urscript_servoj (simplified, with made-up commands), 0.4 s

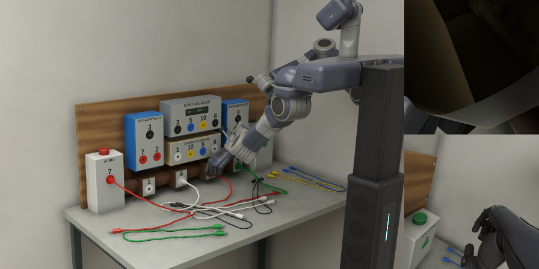R joints 12 112 -112 92 77 -115 158, 504 -183 320, 30 -29 -91, 8 -94 33, 13, tips 17 27 106, 17 67 107, 6 43 74, -10 40 66, -21 39 59. L joints -9 50 -46 44 1 -93 136, 605 83 45, 30 -11 -95, -1 -99 11, 2, tips 17 -36 107, 18 -61 109, 6 -45 63, -10 -43 56, -22 -42 51. Torso joints 644. Base. Camera -933 1378 769, 75 -60 -26, -62 -78 1
right: servoj([0.2106, 1.9522, -1.9593, 1.6066, 1.3376, -2.0132, 2.7537])
right: rq_move(221)
right: set_thumb([0.017, 0.027, 0.106])
right: set_index([0.017, 0.067, 0.107])
right: set_middle([0.006, 0.043, 0.074])
right: set_ring([-0.010, 0.040, 0.066])
right: set_little([-0.021, 0.039, 0.059])
left: servoj([-0.1560, 0.8779, -0.8099, 0.7617, 0.0107, -1.6244, 2.3727])
left: rq_move(251)
left: set_thumb([0.017, -0.036, 0.107])
left: set_index([0.018, -0.061, 0.109])
left: set_middle([0.006, -0.045, 0.063])
left: set_ring([-0.010, -0.043, 0.056])
left: set_little([-0.022, -0.042, 0.051])
set_torso([0.644])
set_base([0.000, 0.000, 0.0000])

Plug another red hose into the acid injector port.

right: servoj([0.2094, 1.9483, -1.9640, 1.5951, 1.3326, -2.0068, 2.7440])
right: rq_move(220)
right: set_middle([0.006, 0.044, 0.075])
left: servoj([-0.2175, 0.9489, -0.7821, 0.6070, 0.0306, -1.5634, 2.3862])
left: rq_move(255)
left: set_thumb([0.022, -0.064, 0.084])
left: set_index([0.025, -0.031, 0.084])
left: set_middle([0.006, -0.044, 0.063])
left: set_little([-0.021, -0.041, 0.052])
set_base([0.000, 0.000, -0.0002])
